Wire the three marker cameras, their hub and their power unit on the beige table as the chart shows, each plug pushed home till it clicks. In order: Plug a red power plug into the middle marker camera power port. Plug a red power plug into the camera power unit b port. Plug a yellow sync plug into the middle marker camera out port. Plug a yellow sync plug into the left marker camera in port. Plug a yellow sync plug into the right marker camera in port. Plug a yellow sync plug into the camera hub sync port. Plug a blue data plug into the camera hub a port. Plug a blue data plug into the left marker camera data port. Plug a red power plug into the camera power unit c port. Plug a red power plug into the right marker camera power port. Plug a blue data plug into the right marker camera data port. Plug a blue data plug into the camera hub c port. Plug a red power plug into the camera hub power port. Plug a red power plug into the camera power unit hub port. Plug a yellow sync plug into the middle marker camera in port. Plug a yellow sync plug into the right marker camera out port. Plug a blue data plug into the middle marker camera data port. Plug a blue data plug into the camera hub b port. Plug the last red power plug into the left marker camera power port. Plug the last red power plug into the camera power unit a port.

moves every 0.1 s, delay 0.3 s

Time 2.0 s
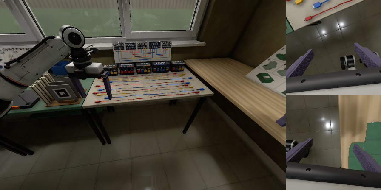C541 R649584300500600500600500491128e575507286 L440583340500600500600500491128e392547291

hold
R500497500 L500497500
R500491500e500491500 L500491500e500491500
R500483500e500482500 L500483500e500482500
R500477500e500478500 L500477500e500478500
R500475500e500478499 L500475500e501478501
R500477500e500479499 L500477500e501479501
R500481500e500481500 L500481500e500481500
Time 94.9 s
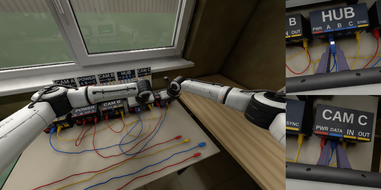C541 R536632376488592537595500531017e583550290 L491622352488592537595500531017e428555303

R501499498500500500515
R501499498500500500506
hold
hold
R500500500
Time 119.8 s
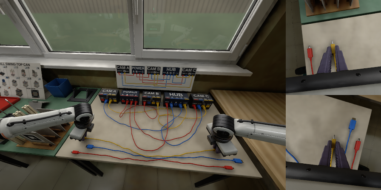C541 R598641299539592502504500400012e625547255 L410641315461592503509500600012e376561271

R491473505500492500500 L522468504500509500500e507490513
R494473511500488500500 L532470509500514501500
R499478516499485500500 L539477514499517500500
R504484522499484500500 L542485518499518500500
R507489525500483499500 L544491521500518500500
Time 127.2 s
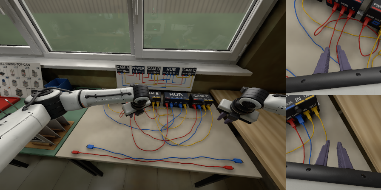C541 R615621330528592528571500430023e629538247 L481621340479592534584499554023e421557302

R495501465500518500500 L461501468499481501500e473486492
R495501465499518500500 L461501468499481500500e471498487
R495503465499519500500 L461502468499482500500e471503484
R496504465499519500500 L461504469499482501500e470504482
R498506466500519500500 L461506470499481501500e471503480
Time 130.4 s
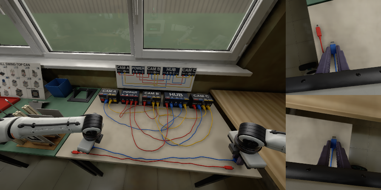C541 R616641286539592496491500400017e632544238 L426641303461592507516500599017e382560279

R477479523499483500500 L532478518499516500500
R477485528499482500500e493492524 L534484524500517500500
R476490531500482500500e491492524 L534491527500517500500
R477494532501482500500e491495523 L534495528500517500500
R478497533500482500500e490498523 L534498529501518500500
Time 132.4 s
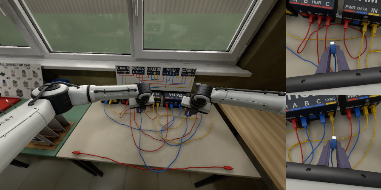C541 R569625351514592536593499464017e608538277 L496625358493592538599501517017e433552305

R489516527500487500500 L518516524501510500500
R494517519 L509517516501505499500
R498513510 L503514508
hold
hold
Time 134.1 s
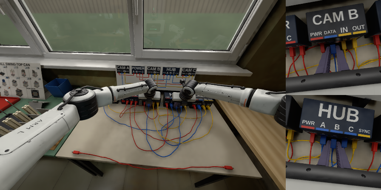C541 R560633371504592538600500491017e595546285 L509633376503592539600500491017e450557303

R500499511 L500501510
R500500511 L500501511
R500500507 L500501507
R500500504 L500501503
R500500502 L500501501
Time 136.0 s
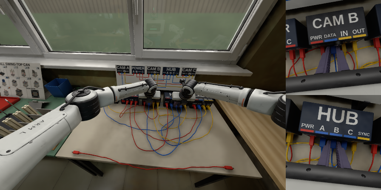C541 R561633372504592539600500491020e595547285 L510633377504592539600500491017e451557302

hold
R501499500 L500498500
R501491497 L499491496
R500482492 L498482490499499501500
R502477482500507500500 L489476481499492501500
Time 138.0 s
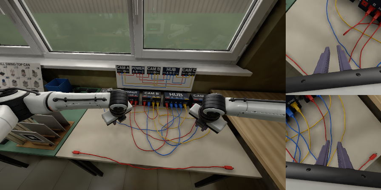C541 R579621316532592522555501416023e619538265 L455621326472592528570499572023e400553295

R515502460499518499500e509500485 L457502465499481501500
R515503461499518500500 L457503465499481501500
R516506460499519500500 L457505466499481501500
R517509462499519500500 L458509468499482500500e471494466
R517515470500518500500 L464516475499483500500
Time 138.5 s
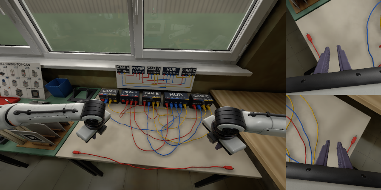C541 R587623294538592509522500403023e626539255 L432623307465592516539499592023e382554281

R516521479500516500500 L472521484499485500500
R510516489499510500500 L483516493499491501500
R504506497
L500501500
hold
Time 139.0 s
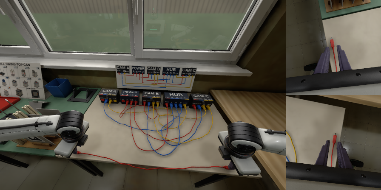C541 R595630280539592497492500400023e630543245 L414630295461592504512500599023e371553267

R500501500 L500501500
R503509500 L496509501
R507518499 L492519501
R508520500 L491520501
R507516500 L493516501501500500500
R505512499 L495512501
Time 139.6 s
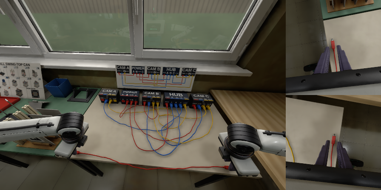C541 R597633280539592497492500400023e630544245 L413633295461592504512501599023e371554266

R504509500501501500500 L496509500
R501505500e499497503 L498505500
R500501500500500500500e499497503
hold
hold
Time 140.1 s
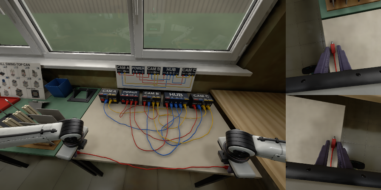C541 R600641279539592497491500400023e630546245 L410641296461592505512500599023e371555265

R500500500500500500477 L500499500500500500477
hold
hold
hold
hold
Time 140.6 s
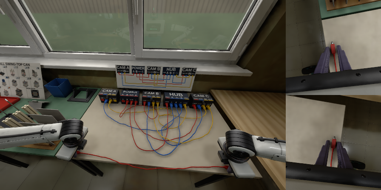C541 R600641279539592497491500400023e630545245 L410641296461592505512500599023e370555264

hold
R500499500 L501499500
R496491500500499500500 L506487501500502500500
R491481501500498500500 L513474502500506500500
R487476504500494500500 L518471506500511500500e503491510
R484477507500490500500 L520475511499516500500
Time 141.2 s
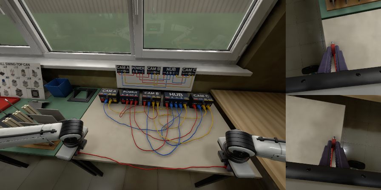C541 R599640279539592497492500400012e630545245 L410640296461592505512500599012e371555265

R482480510500488500500 L522480517499517500500
R481483512500487500500 L522484521500517500500
R480485514500487500500 L522487523500518500500
R479487516500488499500 L522490525500518500500
R478490516500488500500 L522493527501518500500
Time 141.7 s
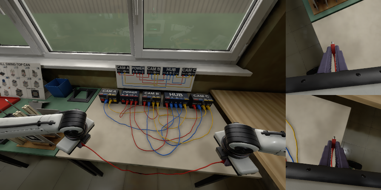C541 R590628284538592504511500401012e628542250 L422626303464592515540500592012e375552272

R478492517500487500500 L522495527501518500500
R478493518500487500500e487494521 L522495527500518499500e511494513
R478494519500488500500e487494520 L522495528500518499500
R478495519500488501500e486494518 L521496527500517500500
R478496519500487501500e487495516 L522496527501517500500
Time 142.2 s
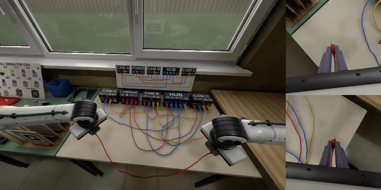C541 R578622293537592514534500406012e621539262 L434621317472592527569500572012e381551281

R478496519500487500500 L522496528501518499500
R478496518500488500500 L521496528500518499500
R478495519500488501500 L521495527500518500500
R478496519500487501500 L522495527501518500500
R478496519501487500500 L522496527501518499500
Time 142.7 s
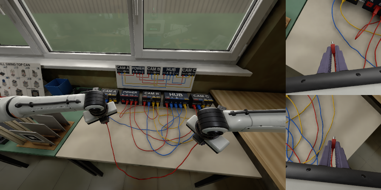C541 R567620302533592521554500416012e615538270 L445620331481592534588500548012e386550286

R478496519501487500500 L521496527500518499500
R478495519500488500500 L521496527500518500500
R479495519500488500500 L522496527501518500500
R478496519500487500500e486494510 L522496528501517500500
R478496519501487501500 L522495528501517500500e515495510
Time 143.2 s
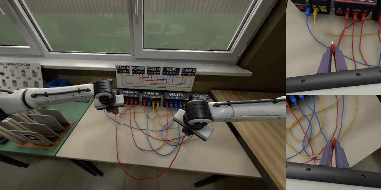C541 R555618313527592528572500431012e608537277 L457617346494592538599500515012e392548290

R478495518501488501500 L522495527500518499500
R479495518500488500500 L520495526500517499500
R486498511500492500500 L513497517501511500500
R496499504 L505499506501504500500
hold
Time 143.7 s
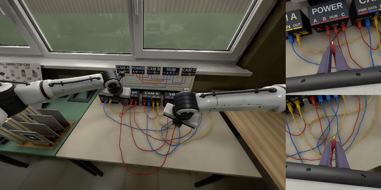C541 R542615323519592534587500450012e600534282 L469615362507592538598500482012e400547296

hold
hold
hold
L499500499
L499501499
hold
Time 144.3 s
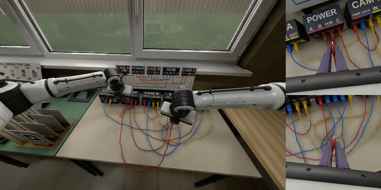C541 R540614325518592535589500454012e599534283 L471614365510592538597500475012e403547297

hold
hold
B502500503
B507500515
B514500532
R498501501 L498501501 B521501547
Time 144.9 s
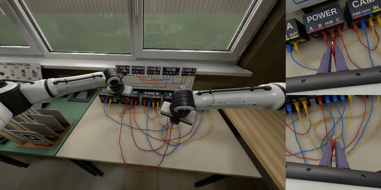C541 R540614325518592535589500454012e599534283 L471615364510592538597500476012e402547297

B525502558
L499500500 B528502563
B528501564
R500500500500499500500 L500500500 B526501559
B521501549
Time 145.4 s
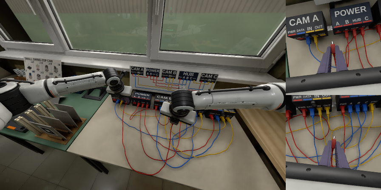C541 R540615325518592535589500454012e600534279 L471615364509592538597500476012e404547298

R500499500500500500500 B515501535
R501499499 L501499499 B507500518
L502499499
hold
R501500500
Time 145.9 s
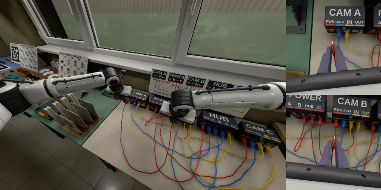C541 R540614325518592534589500454012e599534282 L471615364510592538597500475012e403547297

L500501501
hold
hold
hold
R489504511 L500509508500504500500
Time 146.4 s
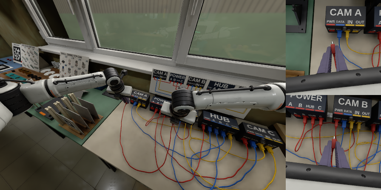C541 R540614325518592535589500455012e599534283 L471615364510592538597500476012e402547297

R479508523500499500500 L500519517500508500500
R473510530 L500527521500509500500
R470510532501498500500 L501528521500510500500
R470510532 L502525517501508500500
R470510532501498501500e466508512 L503521513501505500500
R471510530501498501500e466506510 L503517510
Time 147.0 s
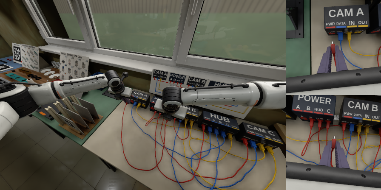C541 R533617333518592534589499455012e590537288 L471622370513592536594500466012e405551298

R476508526 L502513507
R486504516501499500500 L502507503
R495501506
hold
hold
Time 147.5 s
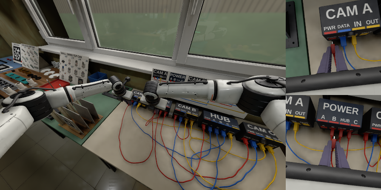C541 R517622350517592535591499458012e571541294 L473632377516592535591500458012e411556299

hold
hold
L500500501
L501500503
L502499504500501499500
L502499504
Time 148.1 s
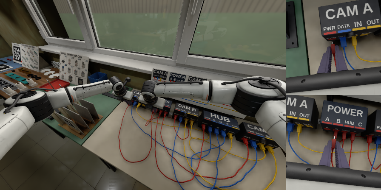C541 R516623351517592536591500458012e569541294 L473633378516592536591500459012e412557300

L502500504500500500500e507497503
L503500504
L502500505
L502500506
L503500507
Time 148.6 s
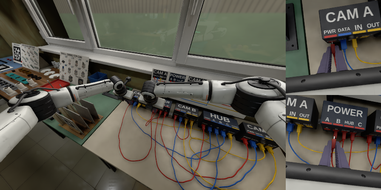C541 R516624351517592536591500458012e569542295 L474634380516592535591500458012e414557300

L503500508
L504500509
L504500509
hold
L502500505
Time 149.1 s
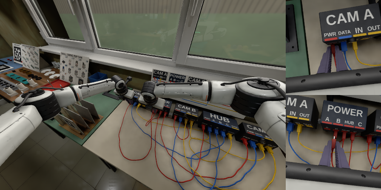C541 R516624351517592536591500458012e569542295 L475634381516593534591500458012e417557301

L501500502
L500500500
L499500499
L499500498
hold
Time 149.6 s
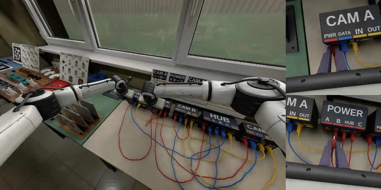C541 R516624351517592536591500458012e569542294 L475634381516592535591500458012e416557301

hold
L499500499499500500514
L499500498499500500511
hold
L499500498
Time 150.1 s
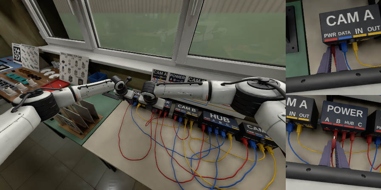C541 R516624351517592536591500458012e569542294 L475634381517592536591500458012e415557301

L499497499
R500500500 L498489496
L496480492
L491474490
R498501502 L485474488
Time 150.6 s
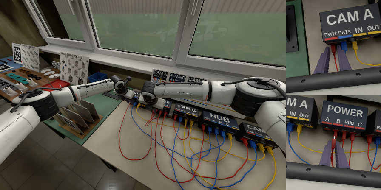C541 R516624351517592536591500458012e569542294 L474632380517592535591500458023e414556300

R491504509 L477480488e474487491
R485509515 L474488490
R489515516 L483496495
R496520514 L495499499
R501518511
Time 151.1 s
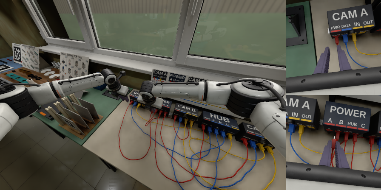C541 R513625354517592535591499458012e567543295 L466621374517592536591500458023e404551297

R501514506500500501500
R501507503
hold
hold
hold
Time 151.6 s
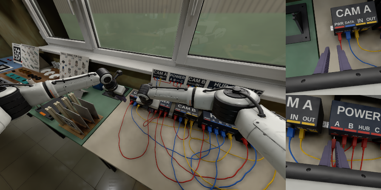C541 R512634360516592535591500458012e559550295 L463620374517592535591500458023e400550296

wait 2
R501500502
R502500504
R501500504
R501500504
R502500504501500500500
R502499505
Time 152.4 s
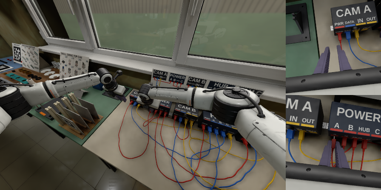C541 R512634361516592535591500458012e559550295 L463620374517592535591500458023e400550296

R503499506
R503499507
R504499508
R504499509
R505500511
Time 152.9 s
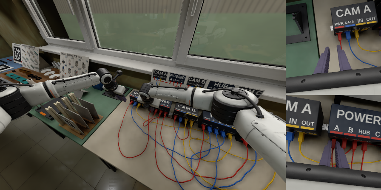C541 R513634362516593534591500458012e559550295 L463620374517592535591500458023e400550296

hold
R503500506
R502500504
R501499502
R500499500
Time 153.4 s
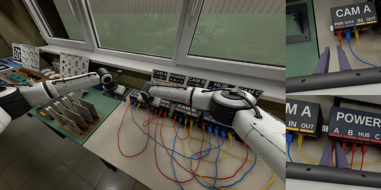C541 R514634364516593533591500458012e558551295 L463620374517592535591500458023e400550296

R500499499
hold
hold
R500499499500500500514
R500499499500500500511
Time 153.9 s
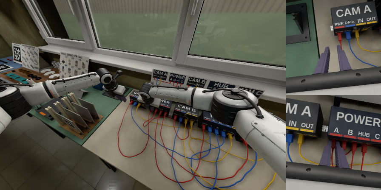C541 R513634363516592535591500458012e559550294 L463620374517592535591500458023e400550296

hold
hold
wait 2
R499498499 L500499498
R498489495 L498496491
R499479490 L497493485
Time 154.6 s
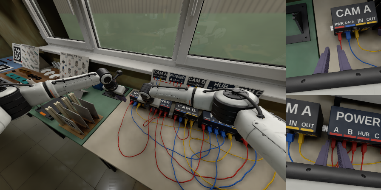C541 R513634363516592535591500458023e559550295 L463620374517592535591500458023e400550296

R507471484e519477501 L497491483
R517470478e530476498 L497491483e493497497
R528476474e540481494 L497491483e488493493
R536483473e544485491 L497492482e487494492
R540486473 L496491482
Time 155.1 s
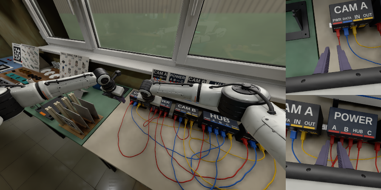C541 R515624357516592536591501458023e568542295 L462617367517592535591500458023e395549292

R540488474 L497492482
R541489474 L497492483
R541490474 L497492483
R541490474e538489475 L497491483
R541490474 L497492483
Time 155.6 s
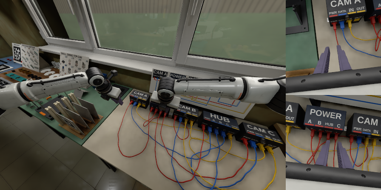C541 R535614343515592536591501459023e593535286 L460612357517592535591500458023e388546288

R541490473 L497493485
R539490475 L498494487
R534491478 L498495489
R526493483 L498496491
R514497491 L499497495
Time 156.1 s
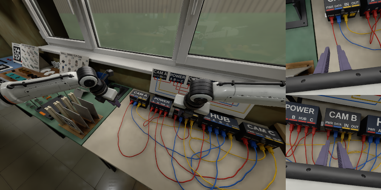C541 R555608330515592536591501458023e611531273 L459607349517592535591500458023e384544284

hold
hold
hold
hold
hold
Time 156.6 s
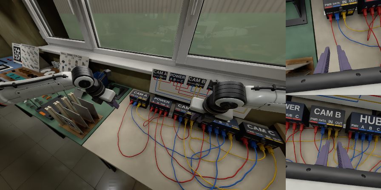C541 R566605323515592536591501458023e620531262 L458605345517592535591500458023e382543283

hold
L501500500
hold
hold
hold
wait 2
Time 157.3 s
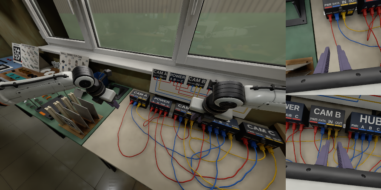C541 R566605323516592535591500458023e620531263 L458605345517592535591500458023e382543283

hold
hold
hold
hold
hold
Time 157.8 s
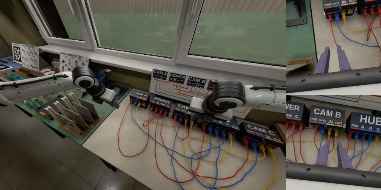C541 R566605323516592535591500458023e620531263 L458605345517592535591500458023e382543283

hold
hold
hold
hold
hold
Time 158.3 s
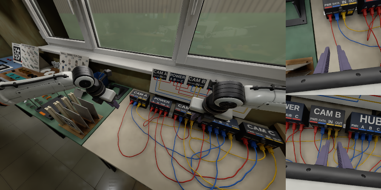C541 R566605323516592535591500458023e620531263 L458605345517592535591500458023e382543283

done
